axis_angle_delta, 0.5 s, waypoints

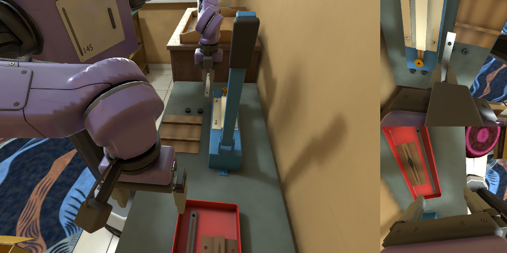R 482 -328 196, 0 0 -100, -96 -29 0, 94. L 398 197 132, 0 1 -100, -96 -29 0, 15. Base. Camera 624 -451 524, -32 67 -67, 91 40 -4

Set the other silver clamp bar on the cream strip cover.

right position: 0.0 0.0 0.0
left position: 6.4 -9.4 -0.1; rotation: -0.89 -0.45 0.05 0.5; gripper: 0.9
base: 0.0 0.0 0.0
